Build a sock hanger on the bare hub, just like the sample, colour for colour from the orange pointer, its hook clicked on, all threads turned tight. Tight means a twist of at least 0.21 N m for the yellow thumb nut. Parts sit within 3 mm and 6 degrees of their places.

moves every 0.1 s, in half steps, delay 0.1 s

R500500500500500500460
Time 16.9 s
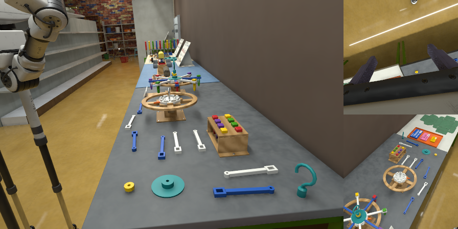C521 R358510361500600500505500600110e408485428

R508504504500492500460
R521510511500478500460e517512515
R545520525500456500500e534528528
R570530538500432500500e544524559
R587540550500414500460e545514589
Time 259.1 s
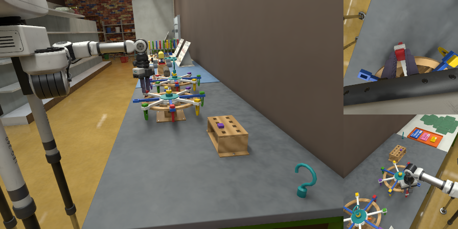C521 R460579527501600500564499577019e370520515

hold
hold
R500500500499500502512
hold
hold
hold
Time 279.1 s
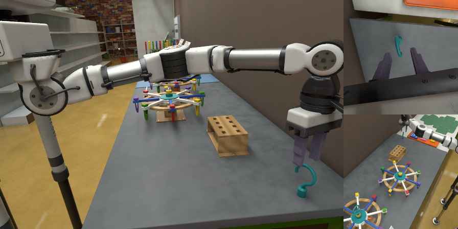C521 R573580357500600500407500464042e501526411

R504516499500502500500
R506532499
R506548499
R504560499
R502564500
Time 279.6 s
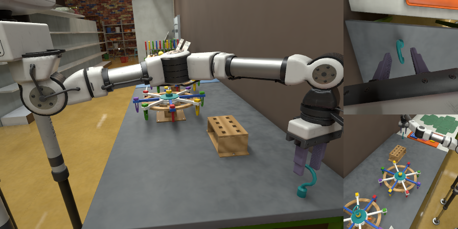C521 R574587357500600500407500464042e501529410

R500562500
R500554500
R500540500
R500522500
R500510500
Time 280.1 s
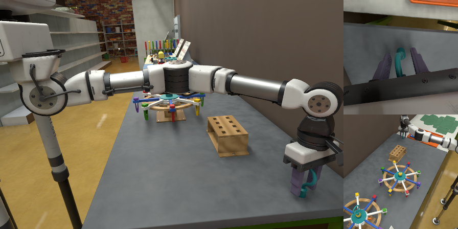C521 R574601357500600500407500464042e502537410

hold
hold
R500500500502500500460
R500498500502500500460
R500498500500500500460
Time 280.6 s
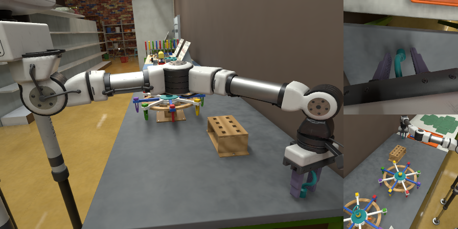C521 R574602357500600500407500464041e502537410

R500500502500500500466
hold
hold
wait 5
R500492502
R494482509
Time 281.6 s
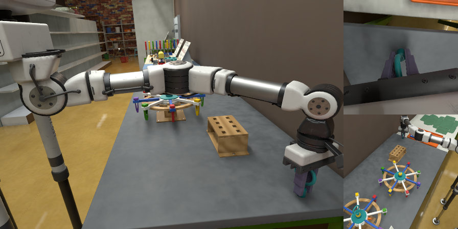C521 R574602357500600501407500464018e502537410

R483466528498502500500
R471454552498504500500
R456448578500504500500e466476594
R445450594500504500500
R442452602500504502500
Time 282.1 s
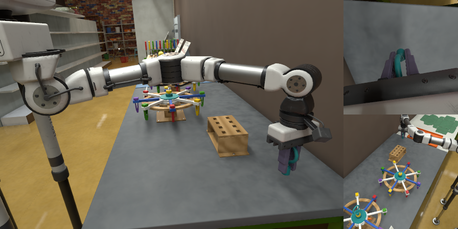C521 R567592370501600500406501467018e497532423

R440452603500506502500
R439452605500506502500
R437454605500504502500
R437460607500504502500
R437468609502506502500
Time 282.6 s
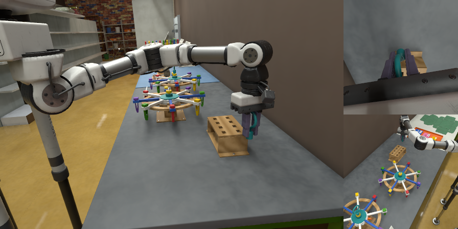C521 R551580397500600500404500471018e481525449

R437474609502506500500
R434480611500506500500
R434482613500506502500
R434482613
R434480611500504502500
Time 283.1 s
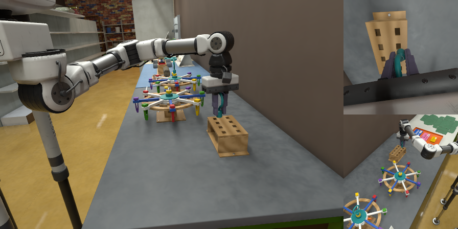C521 R534574426500600500403500476018e457522468

R435480609500506500500
R434482611500506500500
R434484611502506502500
R434484611502504502500e418508518
R435482609500504500500
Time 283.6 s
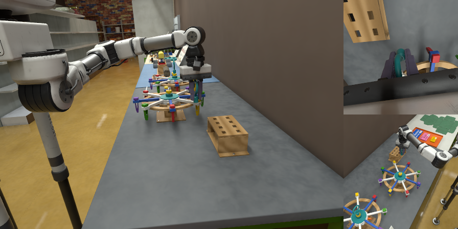C521 R517569455500600500402500481018e433522478

R435482609500504500500
R434482611500506502500e431478500
R435482609502506502500e434466495
R435482607502504500500e442476494
R440488599500504500500
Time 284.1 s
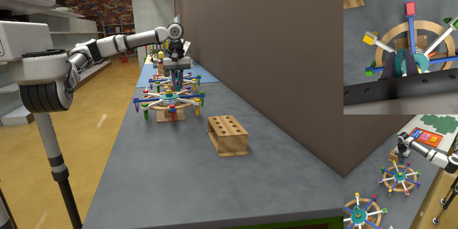C521 R500564484500600501401500486018e413519479

R449496587500504500500
R466504559
R480506533
R492506513
R497502504
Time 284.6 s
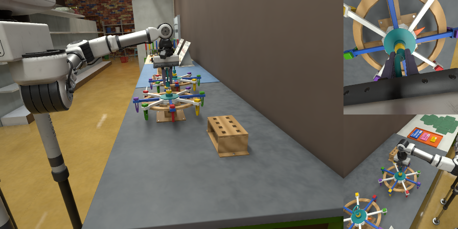C521 R490564501500600501401500488018e404520479

R500500500500502500500
hold
hold
hold
R504502499
R506502499500498500500
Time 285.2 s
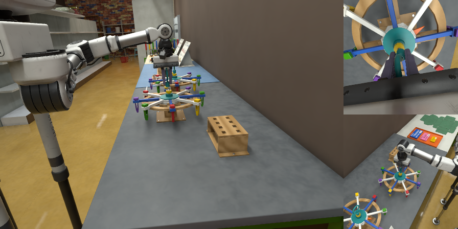C521 R490564501500600501401500489018e404520479

R506504499
hold
R502504500
R500506500
R500510500
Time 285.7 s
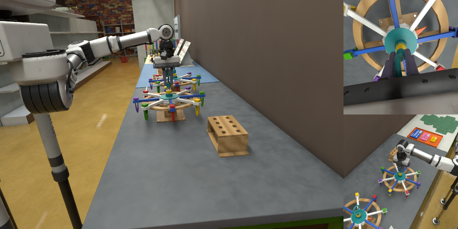C521 R491565501500600501401500488018e405520479

R500512500
R500512500
R500500500
hold
hold
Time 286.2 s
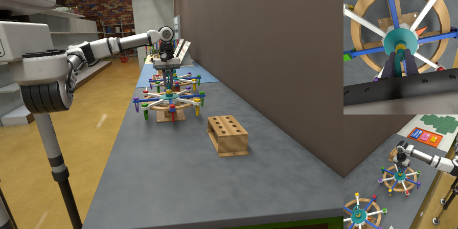C521 R491566501500600501401500488018e405521479

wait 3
R500498500
R500496500
R500496500498500500500
R500496500
hold
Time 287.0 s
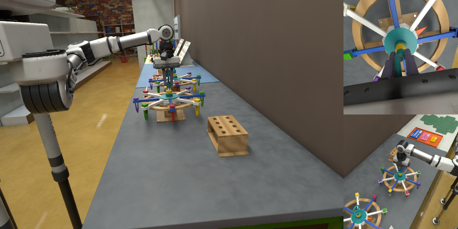C521 R491565501500600500401500488018e405521479

R500502500500502500500
R500506500
R500510500
R500510500
R500514500
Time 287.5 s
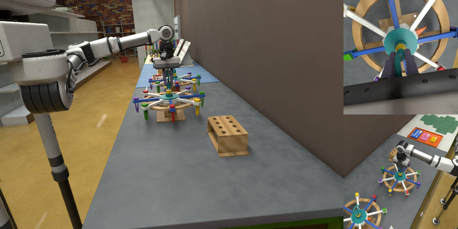C521 R491566501500600500401500489018e405521479

R500512500
R500510500
hold
R500500500
hold
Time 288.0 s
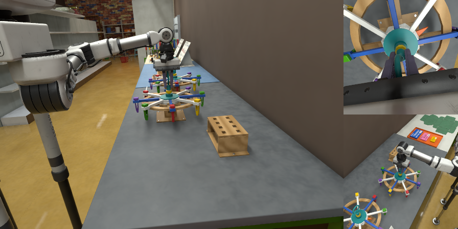C521 R491568501500600500401500489018e405522479

hold
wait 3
R500504500
R500510500
R500514500
R500520500
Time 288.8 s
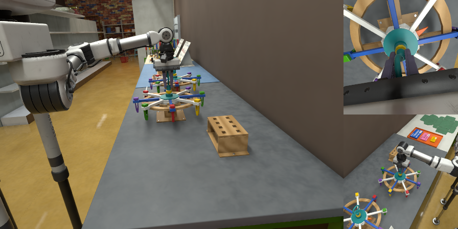C521 R491568501500600500401500489018e405522479

R500526500
R500530500
hold
hold
R500518500
R500510500
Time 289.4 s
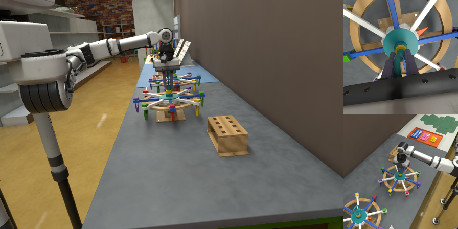C521 R491568501501600501401501489018e405522479

R500502498
R500496498
R500494498
hold
hold
hold
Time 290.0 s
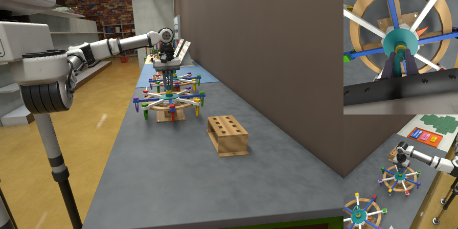C521 R491568501500600500401500489018e405522479

R500496500
hold
R500498500
R500502500
hold
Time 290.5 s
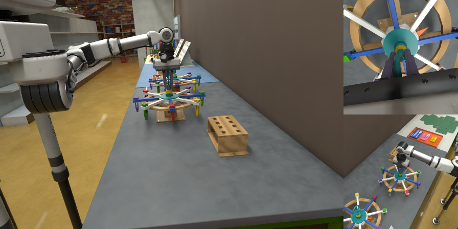C521 R491568501500600500401500489018e405522479

R500500500500500500527
hold
hold
hold
hold
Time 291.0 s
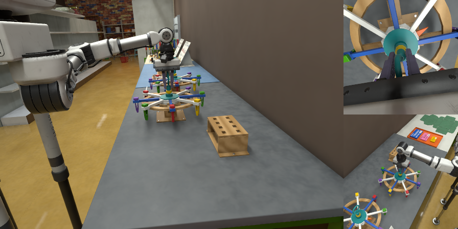C521 R491568501500600500401500489029e405522479

hold
hold
R500490500
R500476500
R498454500
R498436500
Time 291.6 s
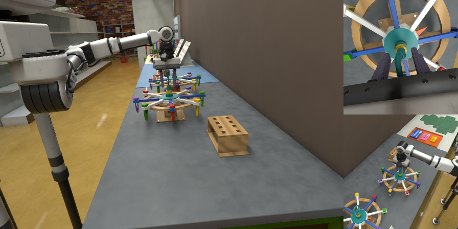C521 R491565501500600500401500489045e405521479

R500424500
R500420500
R500420500
R500422500
R500436502
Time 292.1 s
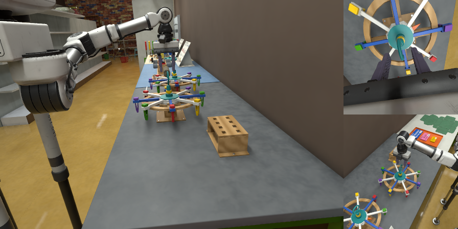C521 R491546501500600500401500489045e408511477

R498456502
R500478502
hold
hold
hold
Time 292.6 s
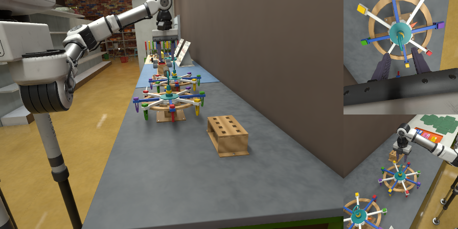C521 R491536502500600500401500489045e410507475

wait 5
R493492493
R487480484
R477460470
R471446458
R466440452e472476487
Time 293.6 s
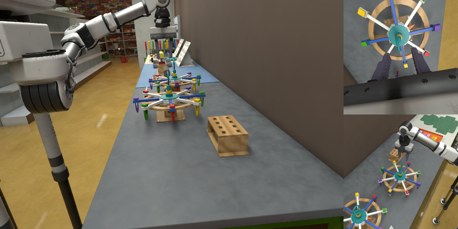C521 R488532498500600500401500489045e407504474

R466442452e475488492
R474456463e488504500
R484472477498500500500e496504501
R494488489e498500500
hold
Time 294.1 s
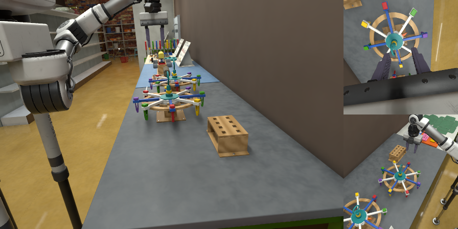C521 R481519488500600500401500489045e402502473

hold
hold
hold
hold
hold
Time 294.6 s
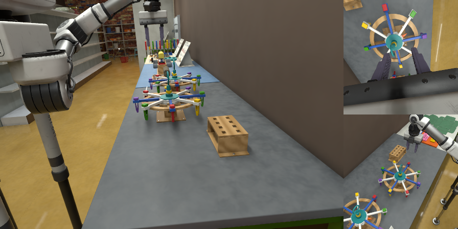C521 R481519487500600499401500489045e402502473

hold
hold
hold
hold
hold
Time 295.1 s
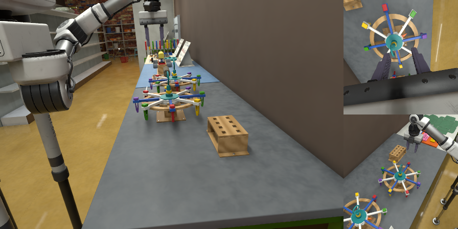C521 R481519487500600499401500489045e402502473

done
